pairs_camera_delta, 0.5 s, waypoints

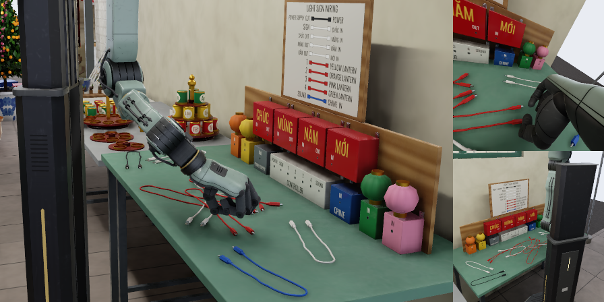R 19 155 1474, 14 87 48, 97 -1 -26, 9, tips 23 36 128, 24 77 130, 8 52 90, -13 48 80. Base. Camera 546, 2 -97 -23

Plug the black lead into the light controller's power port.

position x=-34 y=-23 z=+97 rotation rx=+3.0 ry=-38.8 rz=-10.6 thumb thumb_x=+0 thumb_y=+0 thumb_z=+0 index index_x=+0 index_y=+0 index_z=+0 middle middle_x=+0 middle_y=+0 middle_z=+0 ring ring_x=+0 ring_y=+0 ring_z=+0 | base forward=+0 left=+0 turn_left=+0.0
